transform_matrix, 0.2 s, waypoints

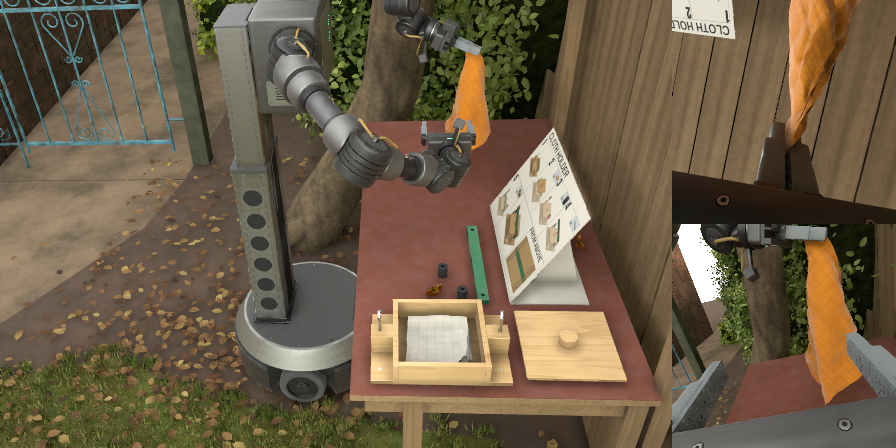R 471 -179 1089, -2 100 3, 100 2 0, 110. L 560 53 1209, 90 -30 -31, 32 95 0, 2. Base. Camera 359 -1811 1968, -10 80 -59, 99 9 -5
right matrix: -0.001 1.000 -0.022 0.471 -0.030 0.022 0.999 -0.179 1.000 0.002 0.030 1.089; gripper: 0.110
left matrix: -0.296 0.319 0.900 0.560 0.098 0.948 -0.303 0.053 -0.950 -0.002 -0.312 1.209; gripper: 0.002
base: 0.000 0.000 0.000

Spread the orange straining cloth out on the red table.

right matrix: 0.004 1.000 -0.022 0.472 -0.011 0.022 1.000 -0.181 1.000 -0.004 0.011 1.089; gripper: 0.107
left matrix: -0.296 0.320 0.900 0.564 0.099 0.947 -0.305 0.062 -0.950 -0.001 -0.312 1.208; gripper: 0.000
